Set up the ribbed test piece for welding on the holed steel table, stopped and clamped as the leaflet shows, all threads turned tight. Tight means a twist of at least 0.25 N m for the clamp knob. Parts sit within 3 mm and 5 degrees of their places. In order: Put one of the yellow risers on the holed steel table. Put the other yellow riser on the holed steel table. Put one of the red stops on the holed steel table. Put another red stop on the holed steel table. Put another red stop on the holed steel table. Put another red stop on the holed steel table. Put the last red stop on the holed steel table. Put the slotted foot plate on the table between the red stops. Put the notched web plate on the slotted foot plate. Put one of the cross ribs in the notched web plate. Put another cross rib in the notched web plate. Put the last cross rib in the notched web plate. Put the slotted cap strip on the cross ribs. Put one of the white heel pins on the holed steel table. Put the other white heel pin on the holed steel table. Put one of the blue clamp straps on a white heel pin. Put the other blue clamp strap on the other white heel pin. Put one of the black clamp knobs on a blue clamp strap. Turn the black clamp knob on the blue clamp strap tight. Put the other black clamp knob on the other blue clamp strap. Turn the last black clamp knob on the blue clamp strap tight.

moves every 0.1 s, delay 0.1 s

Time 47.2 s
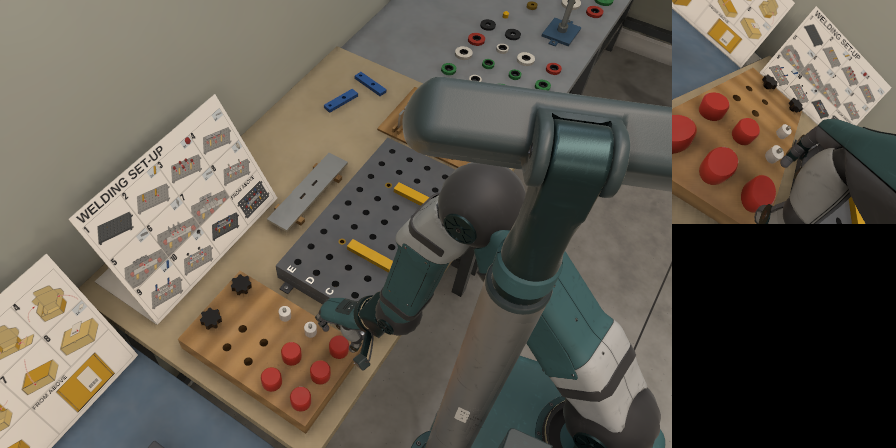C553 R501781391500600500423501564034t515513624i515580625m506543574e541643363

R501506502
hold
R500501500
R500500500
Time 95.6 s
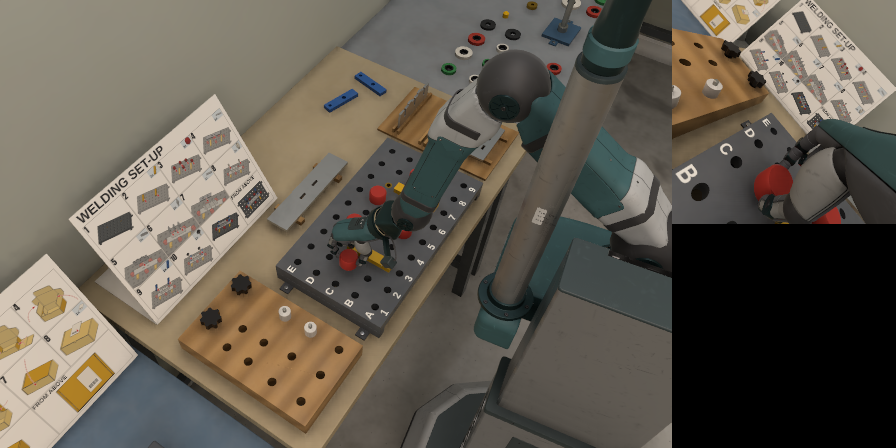C553 R506785440499600501409498540020t517523624i516571625m506545563e560649419

R501505499
R500505500t501525492
R500505500
R500506500
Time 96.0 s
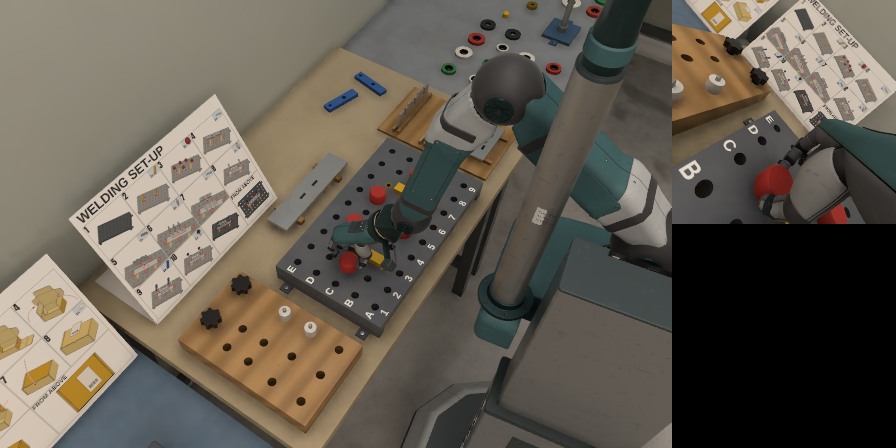C553 R506787440499600501409498540020t517523624i516571625m506545563e559651420

R500506500
R500505500
hold
hold
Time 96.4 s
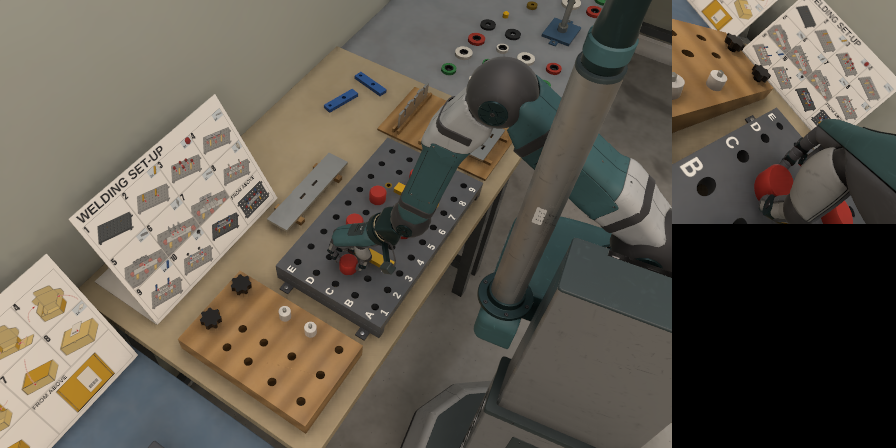C553 R506789440499600501409498540020t516523624i516571625m506545563e557653420

R500500500
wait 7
Rt501524493i503476492
Rt500512498i501488498
Rt500499500i500501500
Rt500498500i500502500
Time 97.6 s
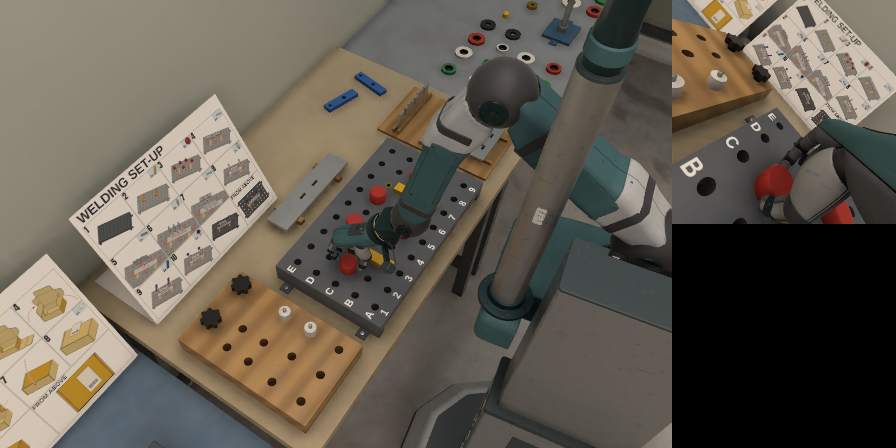C553 R506789440499600501409498540021t516522624i516572626m506545563e557652420

Rt500496500i500504500
Rt500492500i500507500m500499503
Rt499492500i499507500m500499506
Rt499496500i499504500
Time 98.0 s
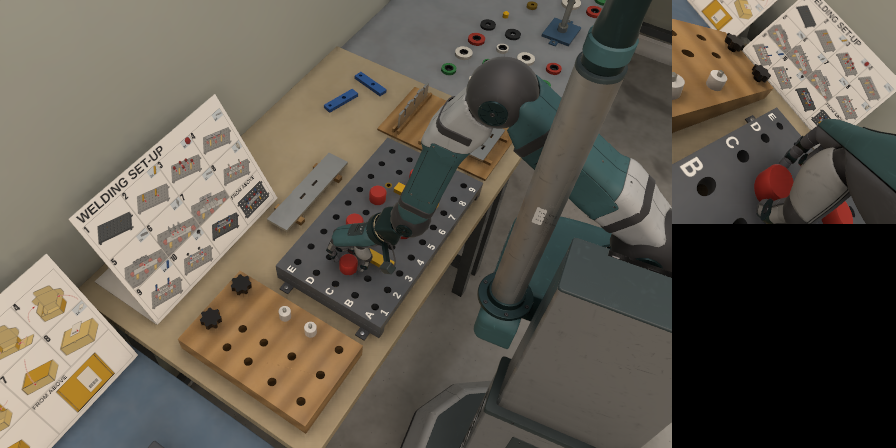C553 R506789440499600501409498540029t516516624i516577625m506544564e557653420

Rm500500506
R500490500m500500506
R500474501t500499500
R496471513501502500500t500489500i500511500m500500503
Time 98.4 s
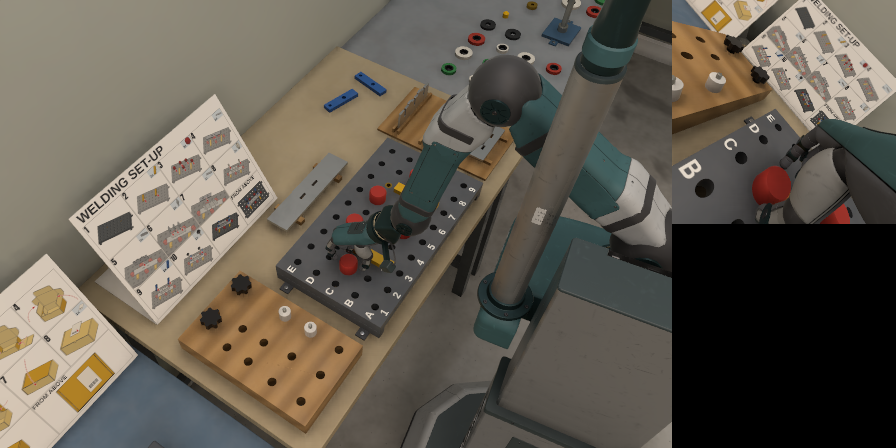C553 R506785440499600501409498540033t515514624i515580625m506544573e560649419

R489480531501503499500
R482493545502504499500
R480501550502504499500t500497500
R480505551502504499500
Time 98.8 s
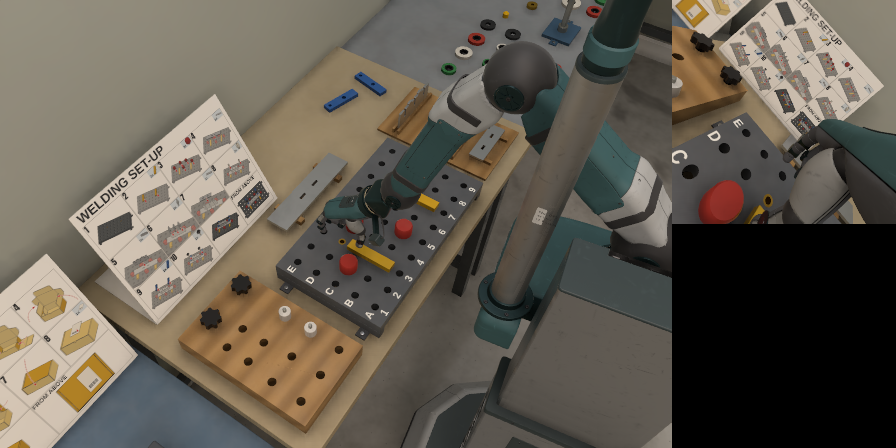C553 R501780453500600503410498544048t515504624i515590626m506544574e562648422

R481506552502503498500
R481506553502503498500
R481506553503503499500
R480506553503502499500
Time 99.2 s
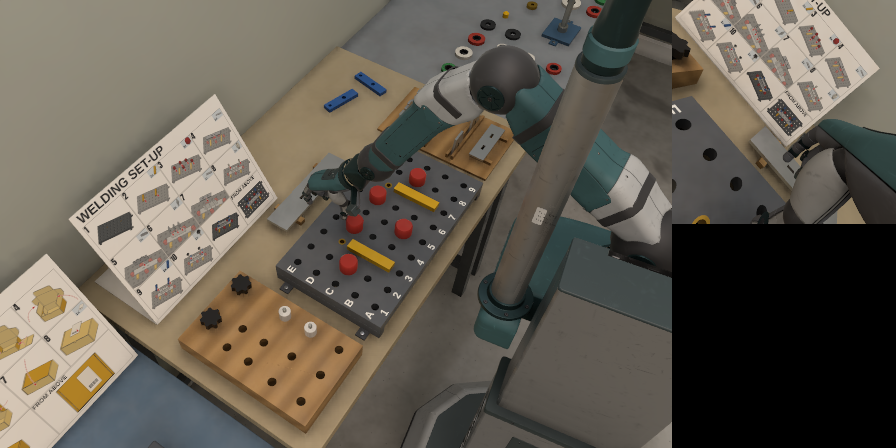C553 R493782474503600505413500549049t515503624i515590625m506544574e560656431

R481506552503502499500
R482510549
R484515543502501499500
R489520530
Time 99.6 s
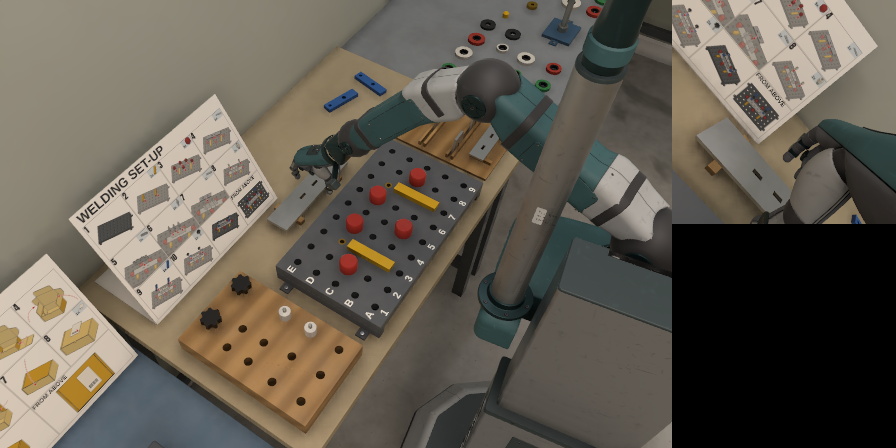C553 R484787497506599508414501551049t515503624i515590625m506544574e558673441

R495523515
R499519505501500501500
R500510502
hold
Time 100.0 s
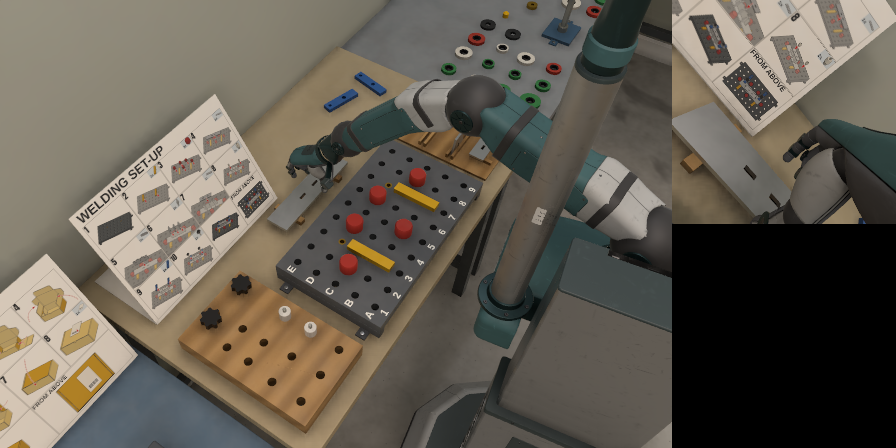C553 R483794501506599509414501551049t515503624i515590625m506544574e556680444

hold
hold
R500506499
R500512499
R500517499
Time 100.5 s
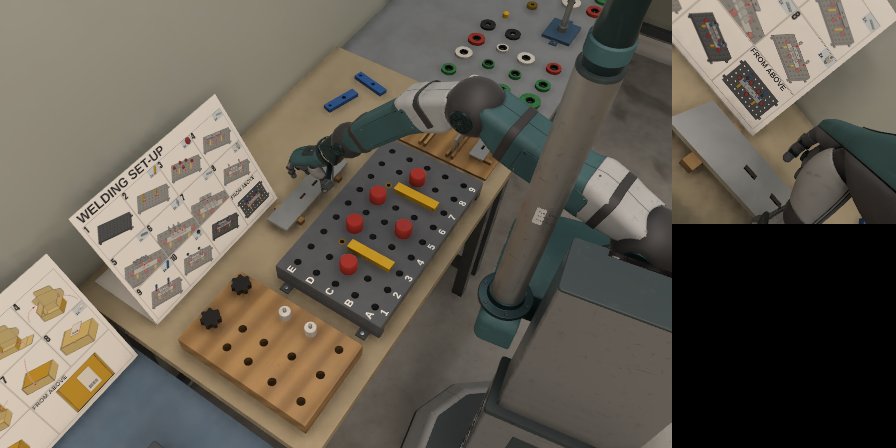C553 R483795501506599509414500551049t515503624i515590625m506544574e556682444

R500517499
R501512499
R500504500
R500500500
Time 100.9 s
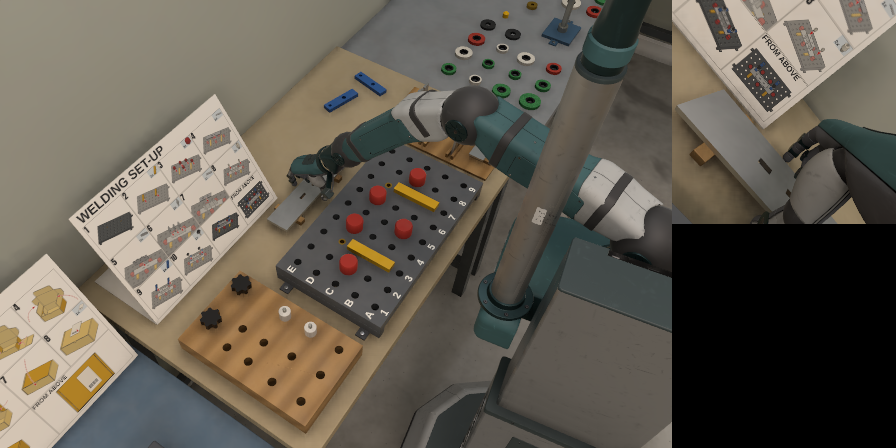C553 R483802500506599509414500551049t515503624i515590625m506544574e555687445

Rt500506500i500496500
hold
Ri500496500
Rt500505500i500495500
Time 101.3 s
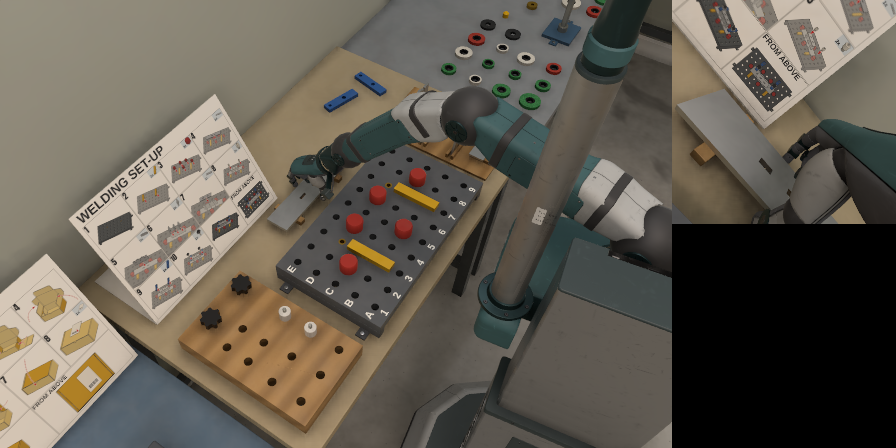C553 R483802500506599509414500551042t515508624i515587625m506544574e555687445

Rt500504500
Rt500504500i500495500
Rt500503500i500495500
Rt500503500i500501500
Rt500504500i500495500
Rt501515498i502484498m500500498
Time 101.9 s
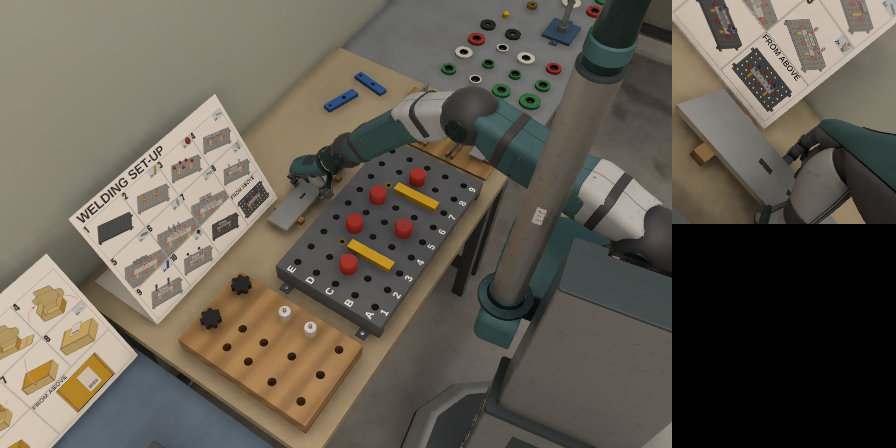C553 R483802500506599509414500551036t515513624i515583625m506544574e555687445

Rt502525495i503472495m500500497
Rt502528494i503471494m500500497
Rt502529494i503469494m500500497
R500494500m500500497
R501487499i503469493m500500497
R502477499i503470493m500500497
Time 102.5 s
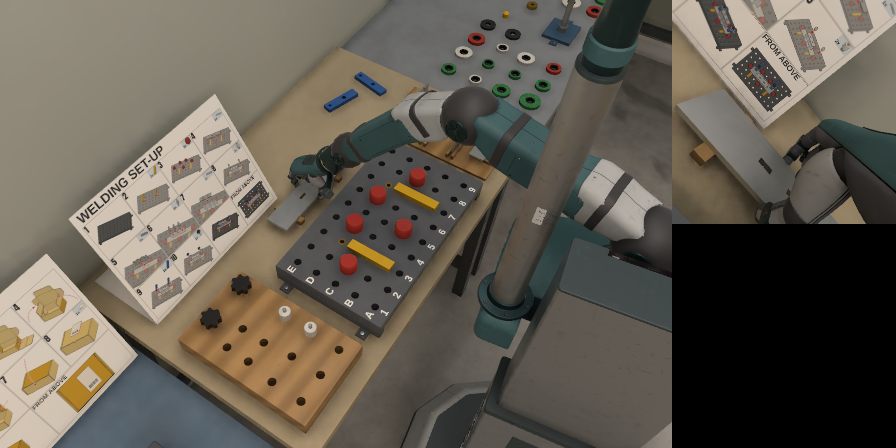C553 R483801500506599509414501551033t516514624i515581626m506544569e555685444

R505469497
R517466491501499500500t501530493m500500497
R530470484502499499500
R541474479502499499500m500500497
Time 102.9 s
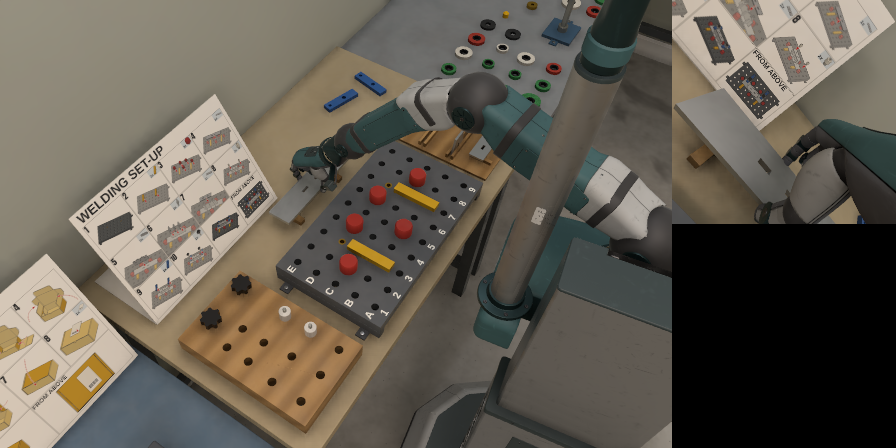C553 R487791498506599510414500550033t516514624i515580626m506544566e559671442

R546478475502499499500
R548479474501499498500
R549480474501499498500m500501499
R549480475501500498500
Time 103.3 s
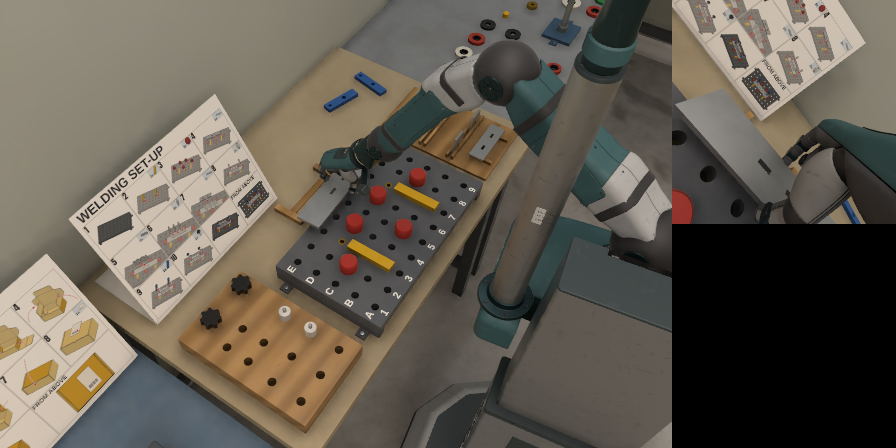C553 R506782488507599513413500549033t516514624i515580626m506544564e567654438

R549481475501500498500
R546486476501500498500
R542493479501500498500
R528506487501500499500
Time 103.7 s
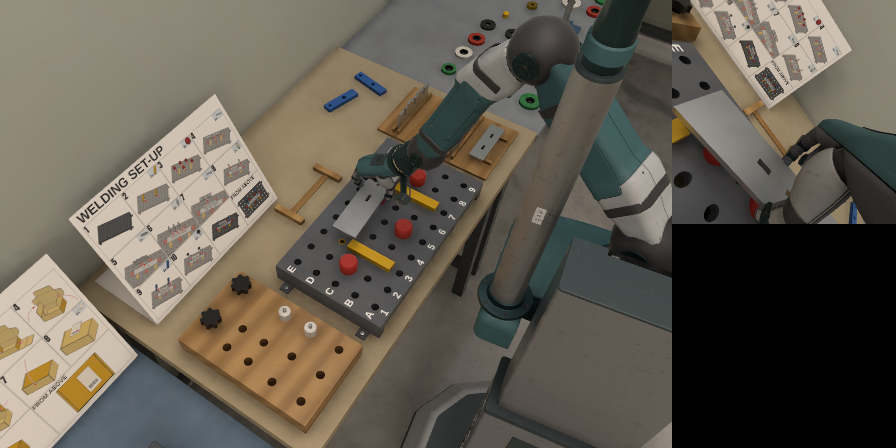C553 R525777478509598515413500549034t516514624i515580626m506545563e575643434

R513515494
R503514499
R501506500
hold
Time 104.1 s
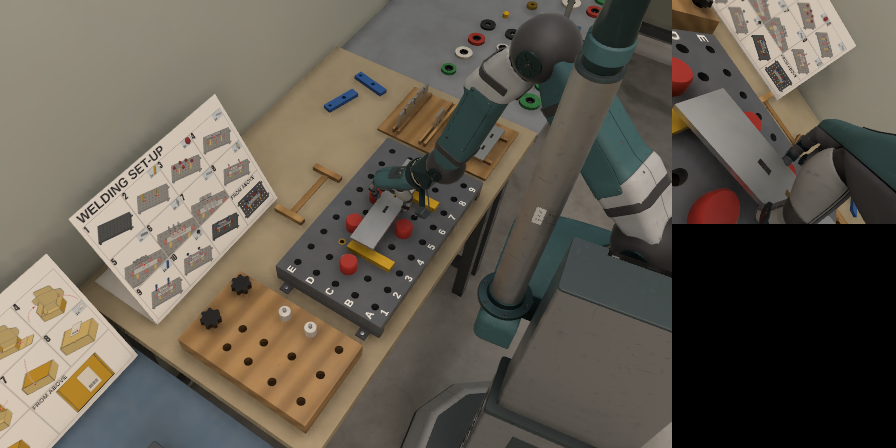C553 R530782476509598516413500549034t516514624i515580626m506545563e573647436

hold
hold
hold
hold
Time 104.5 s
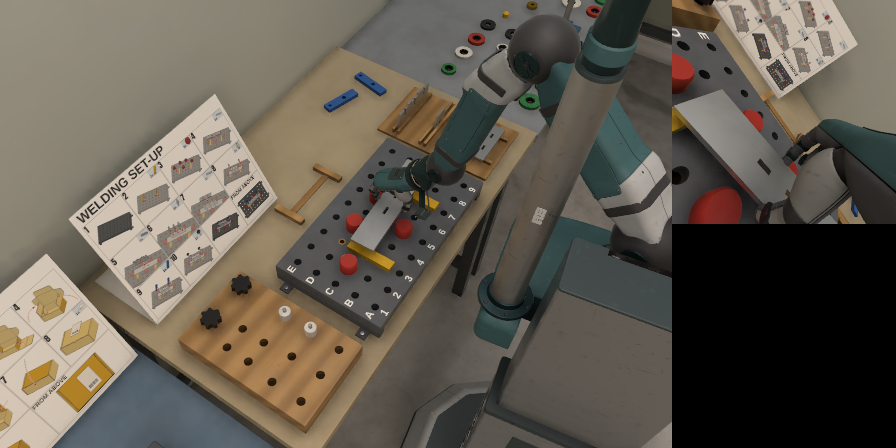C553 R530782475509598516413500549034t516514625i515580626m506545563e573647436

R501498500499501500500
R501500500
R501502500
R500502500
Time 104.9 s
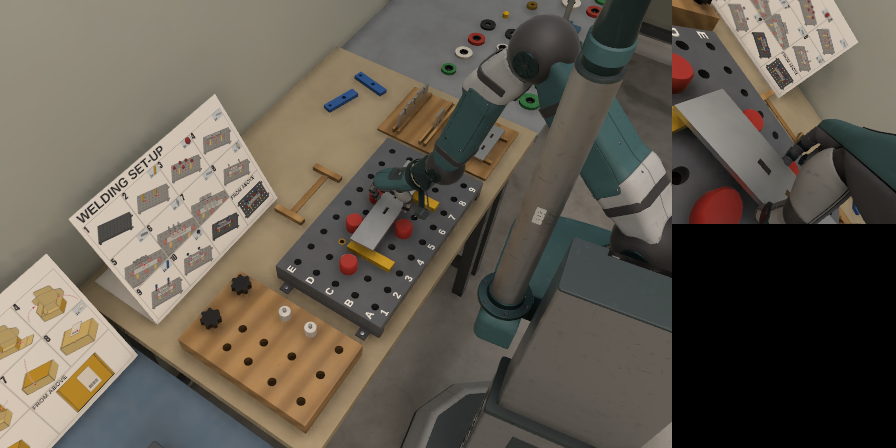C553 R530783476510598515413501550034t516514625i515580626m506545563e573647436

R500503500
R501503499
R501504499
R501503499
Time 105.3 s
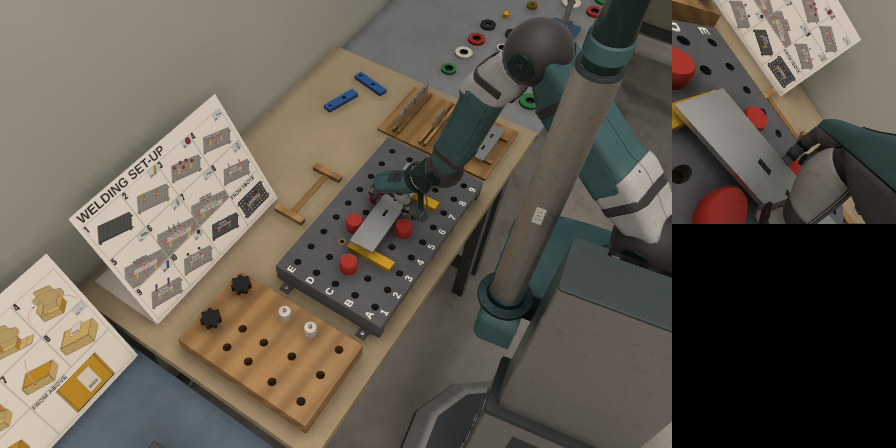C553 R530785476510598515413501550034t516514625i515580626m506545563e572649438

R500503500
hold
hold
hold
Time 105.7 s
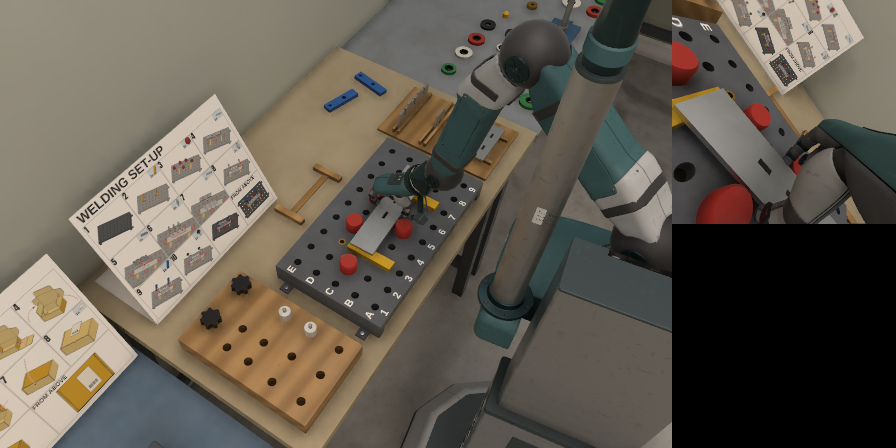C553 R530787476510598515413501550034t516514624i515580626m506545563e571650438

R500497500
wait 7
R500500500t502525495i502476495
Rt501510499i501491499
Rt500499500i500501500
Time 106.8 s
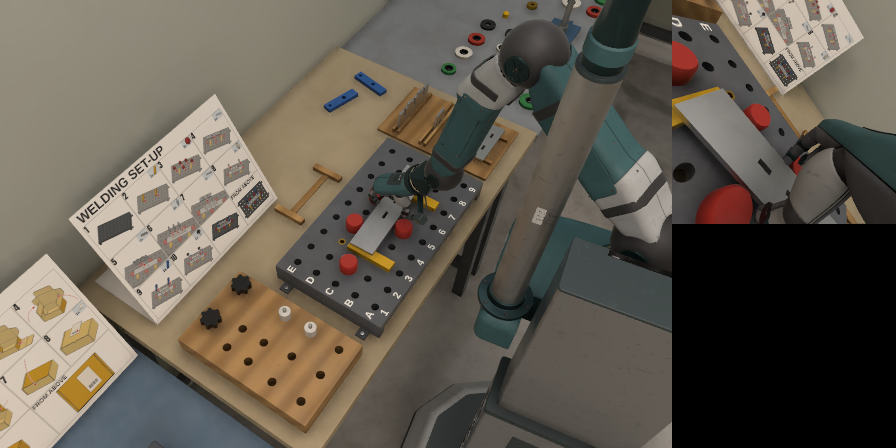C553 R530787476510598515413501550035t516513625i516581626m506545563e571650438

Rt500497500i500503500
Rt500496500i500505500
Rt500491500i500509500m500499505
Ri500506500m500500506
Rt500496500i500502500m500500506
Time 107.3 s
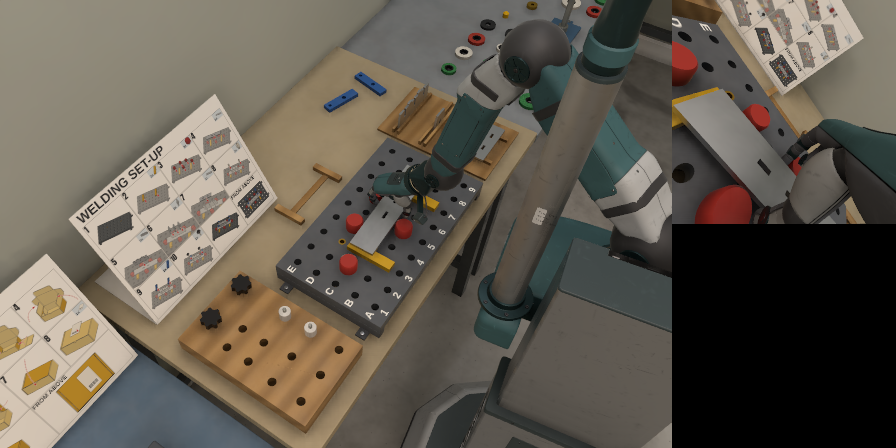C553 R530787476510598515413501550042t516508625i515586626m506545564e571650438

R501498500m500500506
R502490501t500502500m500499505
R504481504500501500500t500501500i500501500m500499504
R512482515502502500500
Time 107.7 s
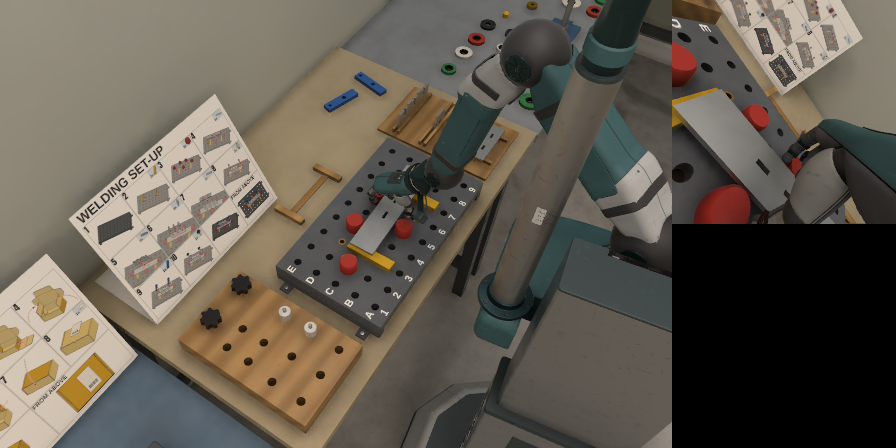C553 R530784476510598515413501550047t516504625i516588626m506544573e573647437

R520490527503504499500t499500500m500500501
R522496532503504498500
R520499531503504498500
R517502523
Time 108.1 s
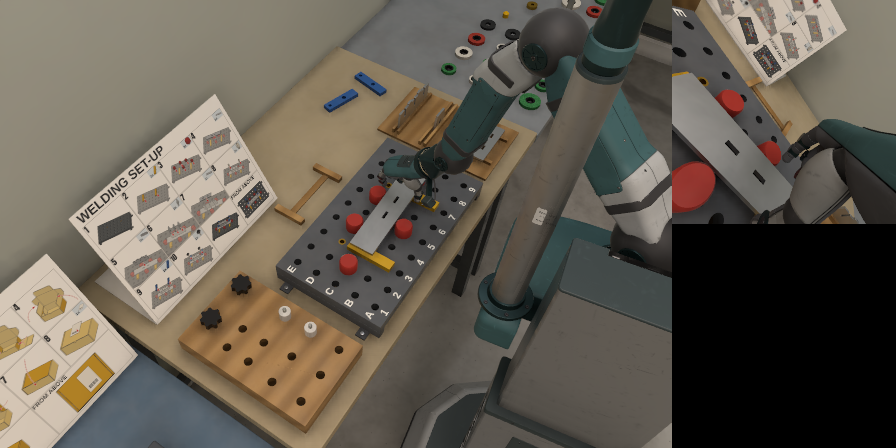C553 R537780485511598518416500554047t515505625i515589626m506543574e578646440

R512505516502502499500
R506505509
R503503504
hold
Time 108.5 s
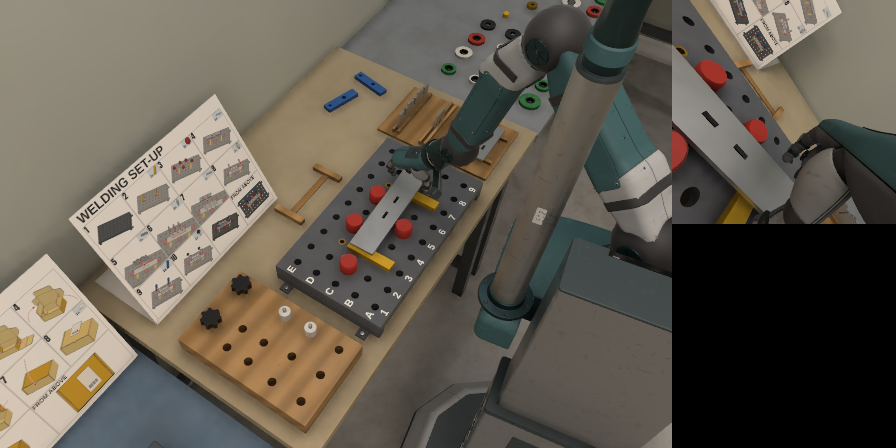C553 R541782492513597520417500556047t515504625i515589626m506543574e580648443

hold
hold
hold
R499503500501499500500
R498506500501498499500
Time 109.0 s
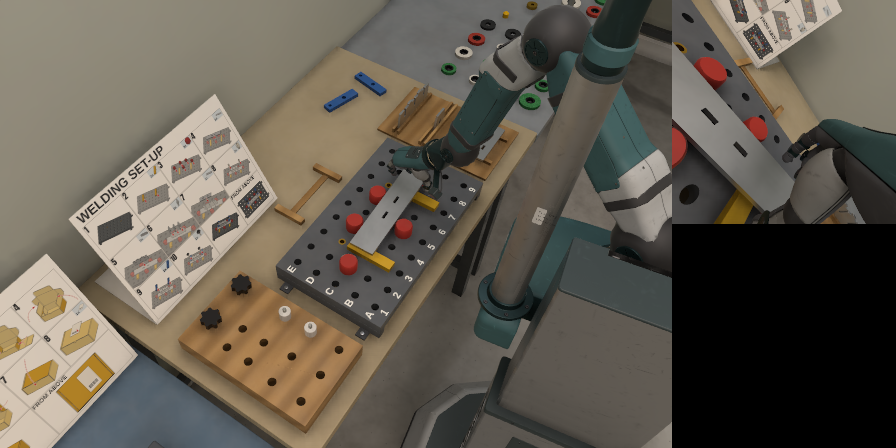C553 R542782492513597520417500556047t515504625i515589626m506543574e580648444

R498509500501498499500
R499508500
R500505499
hold
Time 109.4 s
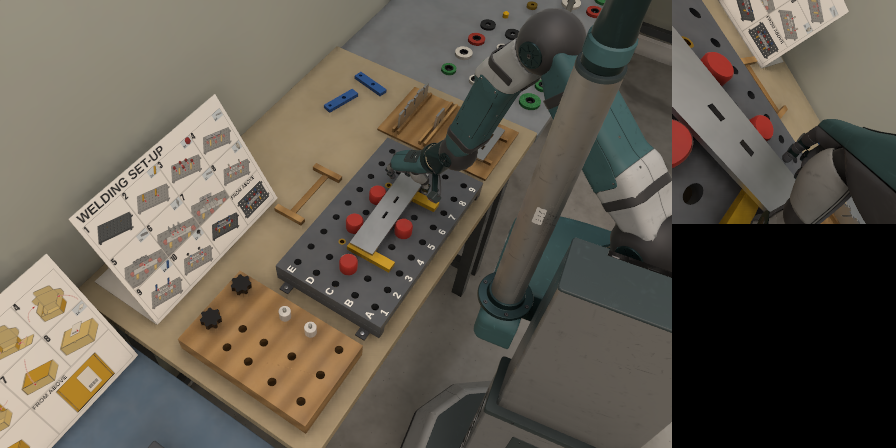C553 R541786492514597522416500554047t515504625i515589626m506543574e578651445

R500500500
Rt500504500i499496500
hold
Ri500496500
Rt500503500i500496500
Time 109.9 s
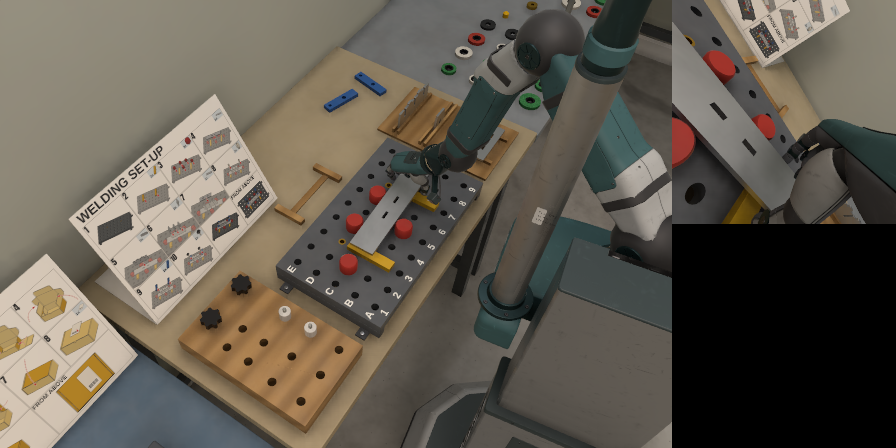C553 R541786492514597522416500554043t515507625i515587626m506543574e578651445

Rt500503500i500496500
Rt500503500i500496500
Rt500503500i500501500
Rt500503500
Rt500503500
Rt500503500
Rt500504500
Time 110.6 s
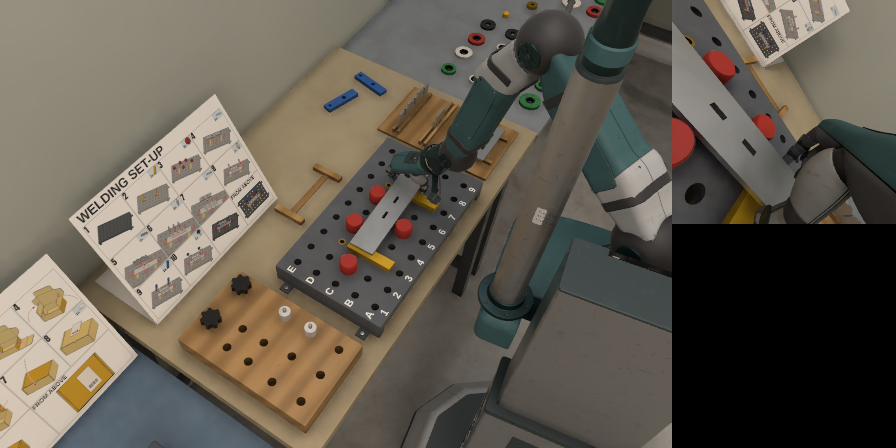C553 R541786492514597522416500554035t515514625i515584626m506543574e578651445

Ri501495500
Rt501514498i501485499m500500498
Rt502523496i502476497m500500497
R499500499t502526495i502475496m500500497
R498498496499500501500t502527494i502473495m500500497
R496497492498501501500t502528494m500500497
R494497488497501502500i503473495m500500497
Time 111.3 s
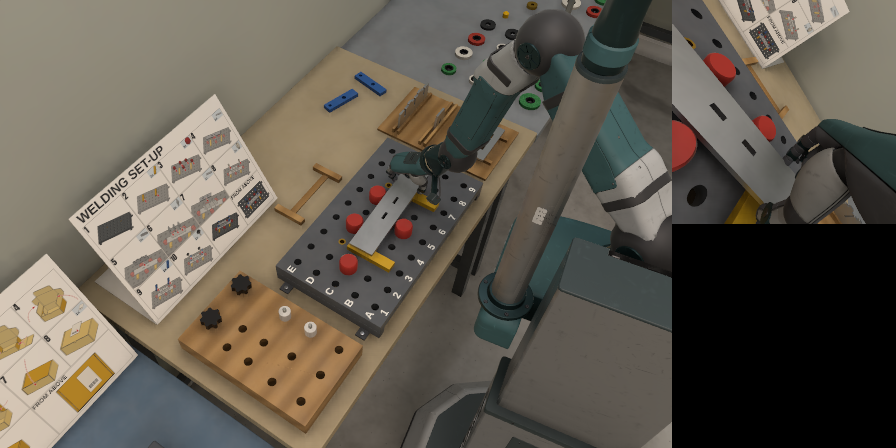C553 R541786491513597521416500555033t515515624i515582626m506544570e578651445

R493497487497502502500m500500497
R495498491
R498498495m500500497
R499499498
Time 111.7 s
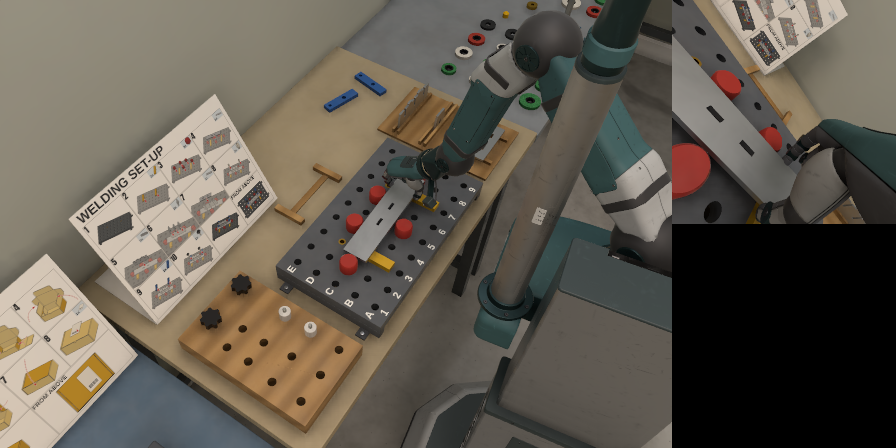C553 R538786487512598517417500556033t515515625i515582626m506544566e577650443

R500498499500500500500m500500497
hold
R500498499
Rm500501499
R500501499
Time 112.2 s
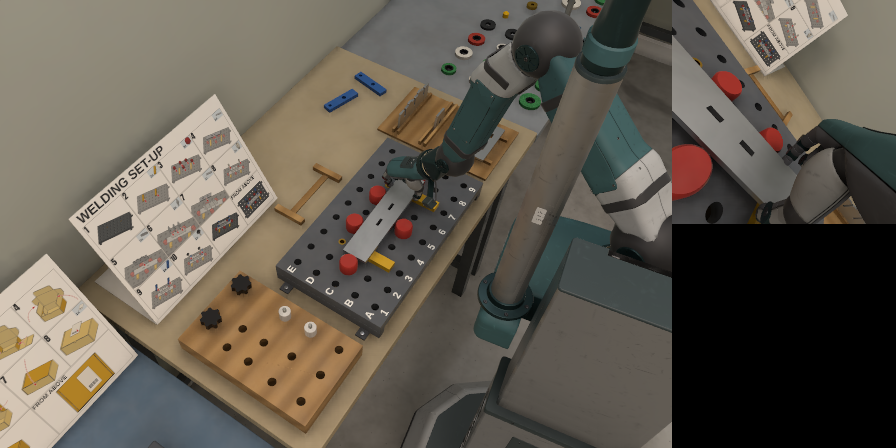C553 R538786487511598517417500556033t515515625i515582626m507544564e577650443

R500503500
R500504500
R500504499
R500504499
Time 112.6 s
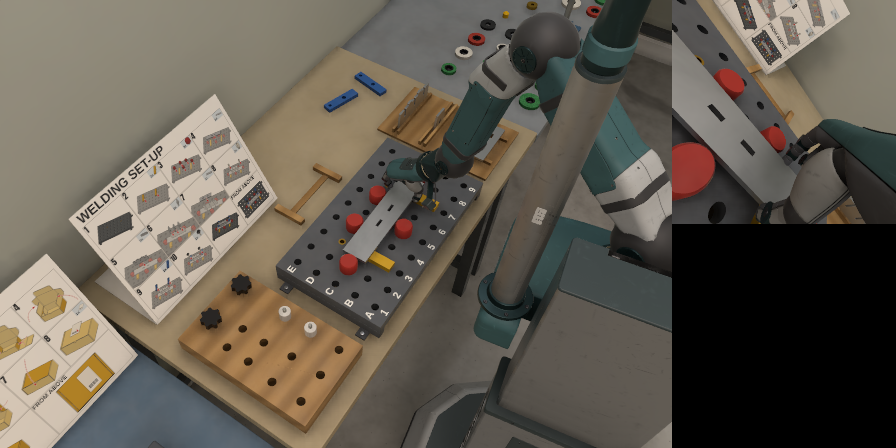C553 R538787487512598517417500556033t515515625i515582626m506545563e576652444

R500503499
hold
hold
hold
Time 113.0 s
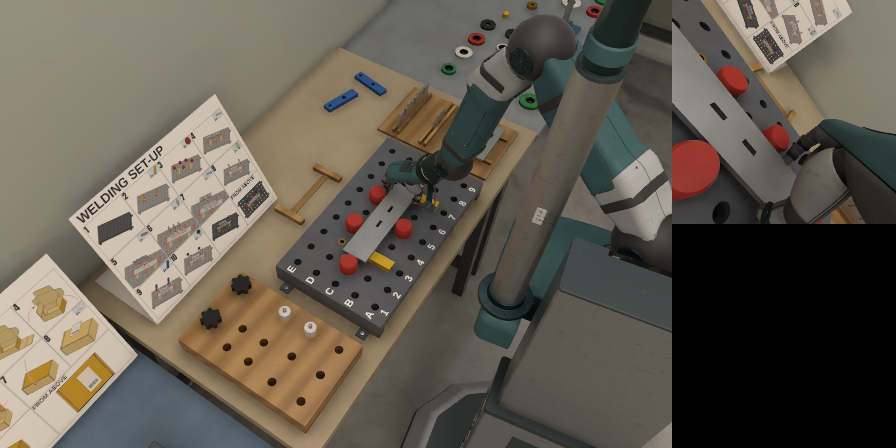C553 R538789487511598517417500556035t515514625i515583625m506545563e575652444

Rt502522496i502478497
Rt501508499i501492499
Rt500499500i500501500
Rt500497500i500503500
Rt500495500i500504500
Rt500490500i500508500m500499505
R501500500t500492500i500506500m500498507
Ri500501500m500498507
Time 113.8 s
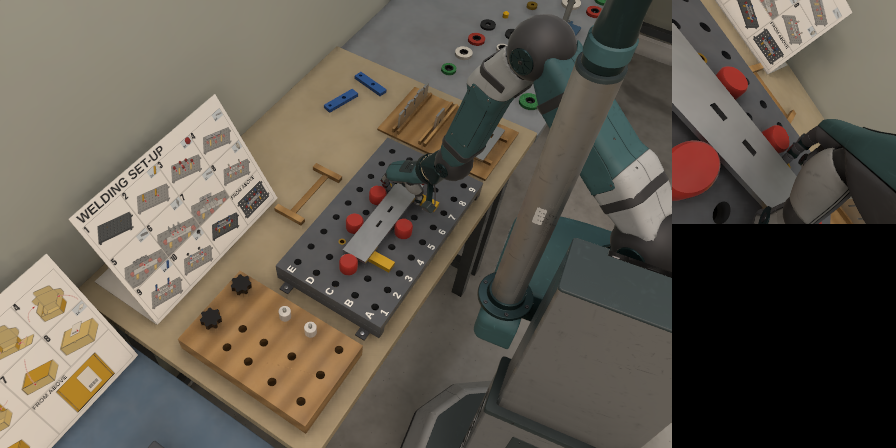C553 R538789487511598517417500556044t515507625i515589626m506544565e575652444

R500499500t501499500m500500506
R499488502m500501504
R496476506t500504500i500497500m500501504
R487478518t500511500i500489500
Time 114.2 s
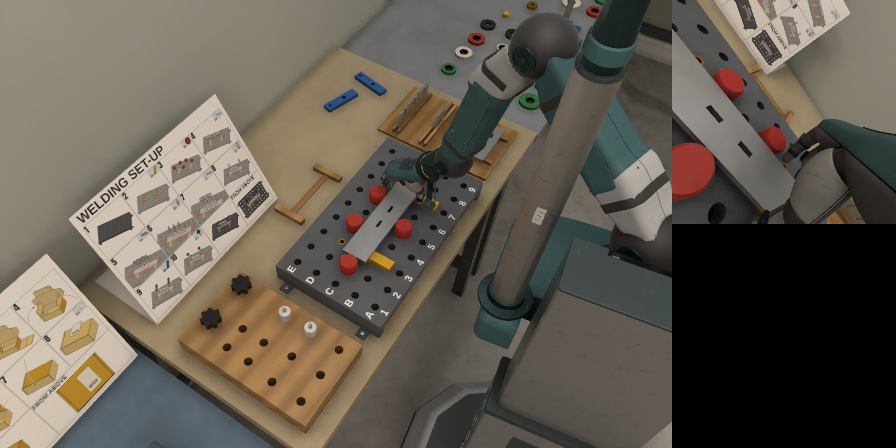C553 R537784488511598517417500556046t515505625i515588626m506543573e577649442

R478489531501499499500i500489500
R474498536t500510500i500489500
R476499533501499499500t500509500i500488500
R483499525t500509500i500489500
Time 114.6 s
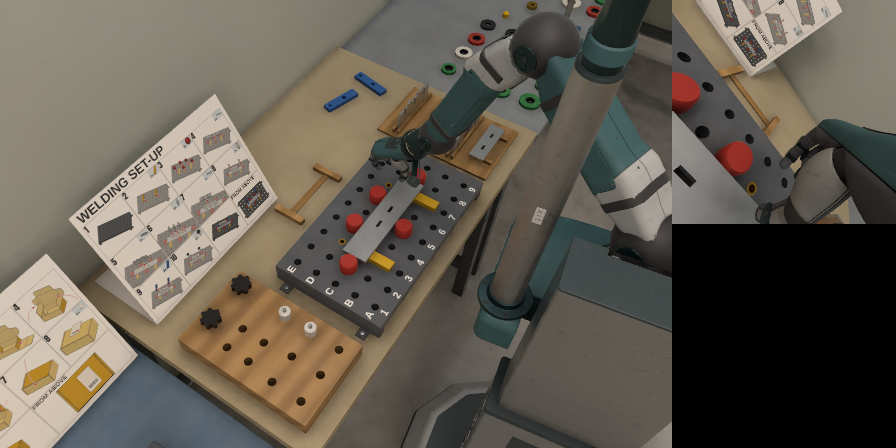C553 R529781499513598518417501555029t515516625i515576626m506543575e576651444

R488499518501499500500t500509500i500494500
R493500510t500501499i500496499
Rt501509498i501488497m500500498
Rt500502499i500497499m500500499
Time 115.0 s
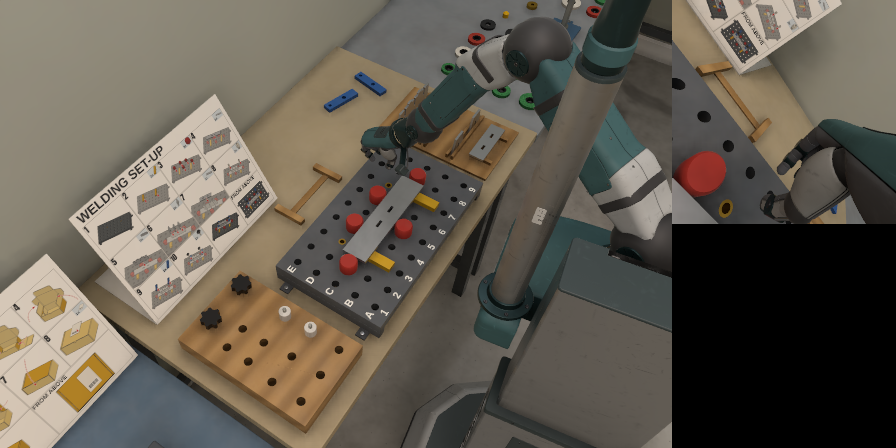C553 R525781506513597519416501555015t515524624i516565625m507543574e575655446

Rt501512498i501490498m500500498
Rt500496501i499506501m500500497
Rt499492502i499510503m500500501
Rt499480503i500522504m499502519
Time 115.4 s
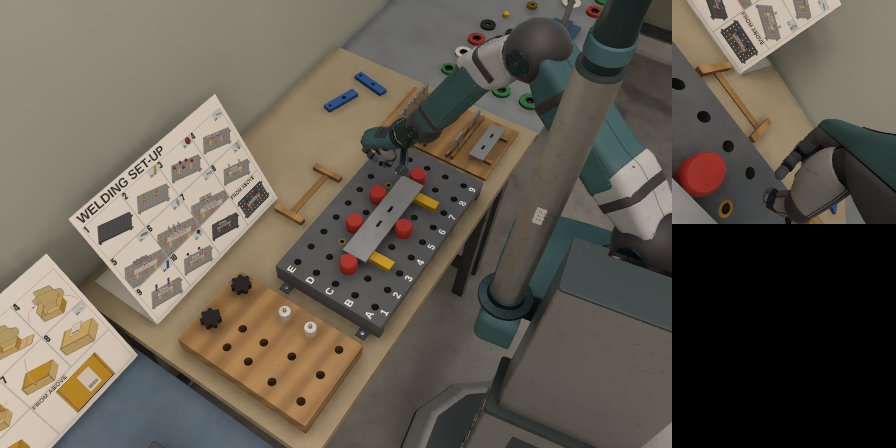C553 R525781506513597519416500555013t515527624i515565625m507543572e575655446

Rt500475502i504530502m498521543
Rt500468498i507526500m498548549
Ri507521497m500553534
Rt500484497i505514497m502540513
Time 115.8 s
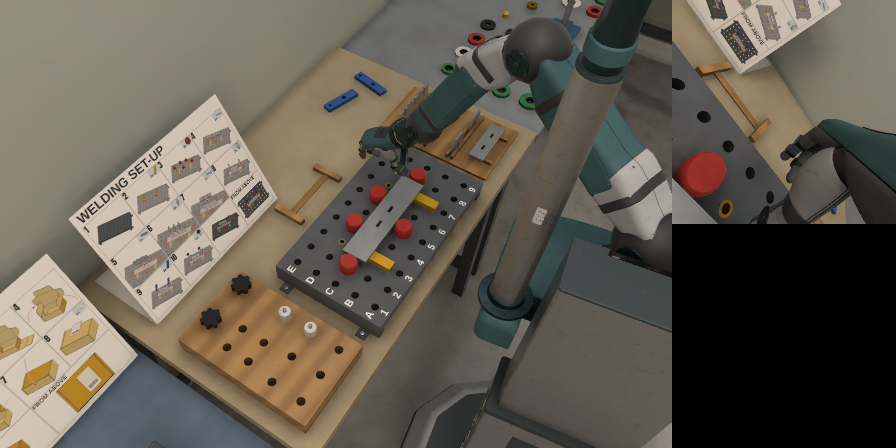C553 R525781506513597519416500555070t515499625i520595627m504572621e575655446

Rm502519500
Rm501512499
hold
hold
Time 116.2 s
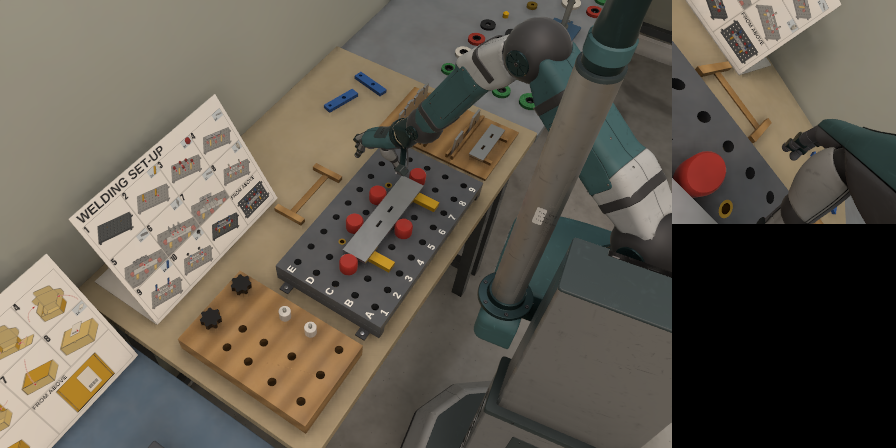C553 R525781506513597519416500555096t515488623i523604625m506603625e575655446

B506500500
B517500499
B531500498
B544500497
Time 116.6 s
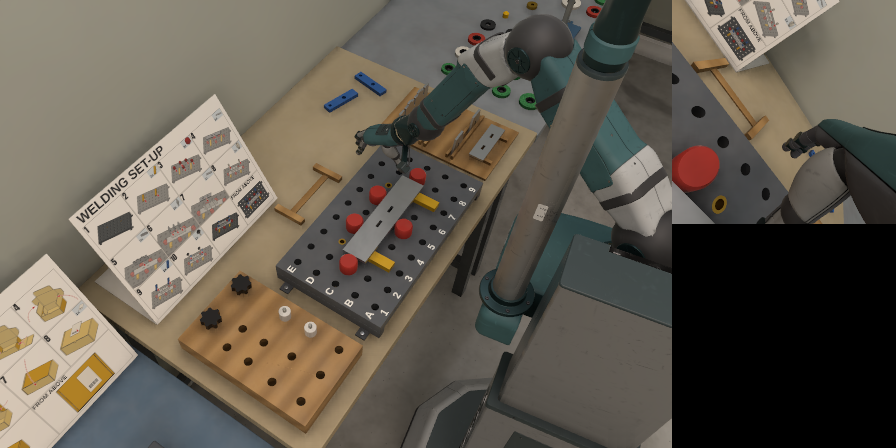C553 R527781509513597519416500555096t515488623i523604625m506606625e576655449

B554500497
B561500497
B565500496
B567500496
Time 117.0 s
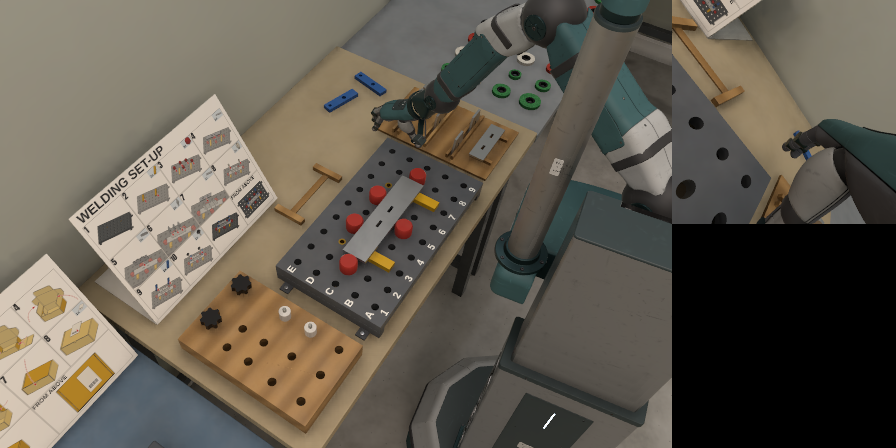C553 R539781534513597519417500555096t515488623i523604625m506606625e589655474

B564500496
B559500496
B550500496
B540500497
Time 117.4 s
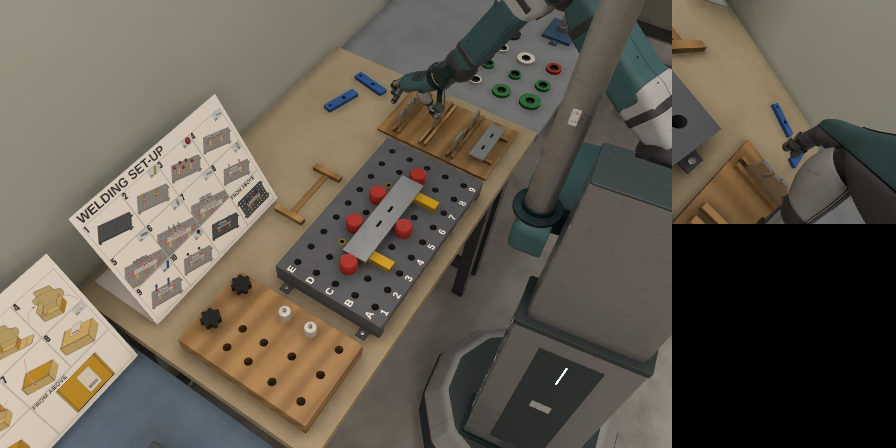C553 R551781557513597519417500556096t515488623i523604625m506606625e600655497

B527500498
B513500499
hold
hold
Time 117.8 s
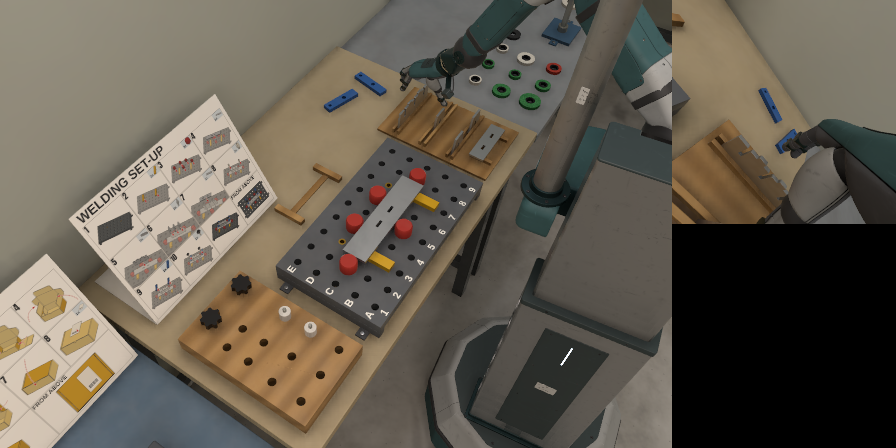C553 R555781564513597519418500557096t515488623i523604625m506606625e604655503

hold
hold
hold
hold
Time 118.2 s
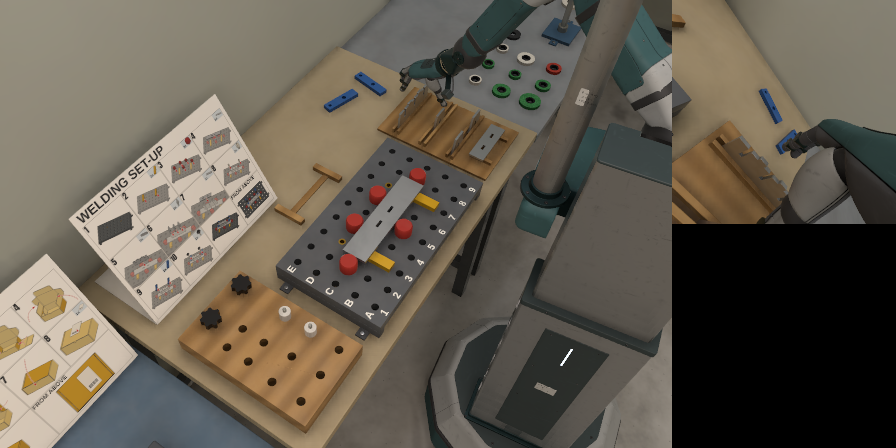C553 R555781564513597519418500557096t515488623i523604625m506606625e604655503

hold
hold
R494501511501500500500t500503501i500497501m500496500
R489503520t500512501i500488500m500488500
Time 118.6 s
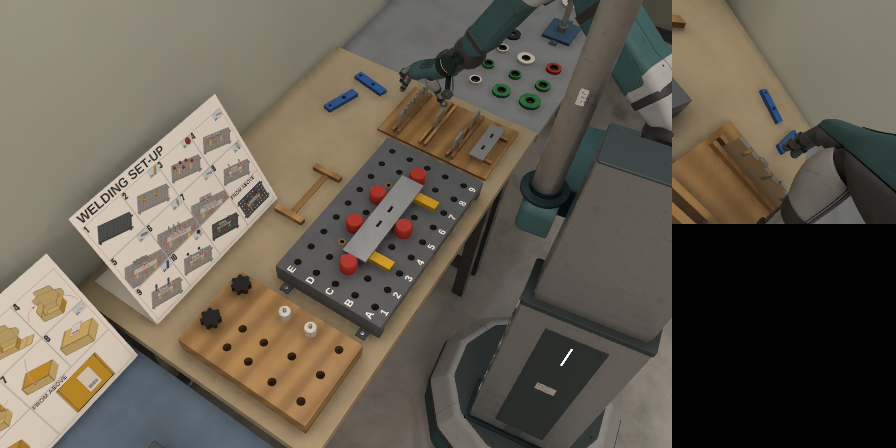C553 R554781565513597519418500557096t515488623i523604625m506605625e603656504

R489508519501499499500t500511501i500488500m500488500
R493512512t500513500i500490499m500488500
R497509505t500511500i501490500m500488500
R499504502t500513500i500487500m500488500
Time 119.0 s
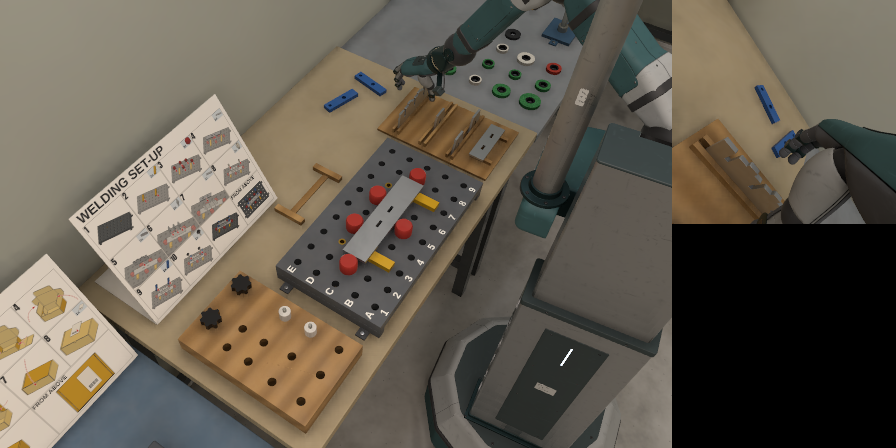C553 R551785571514597520417501556075t515502624i523591625m506592625e602661506

R500501500t500514500i500487500m500488500
Rt500512500i500488500m500488500
Rt500510500i500488500m500488500
Rt500509500i500489500m500488500
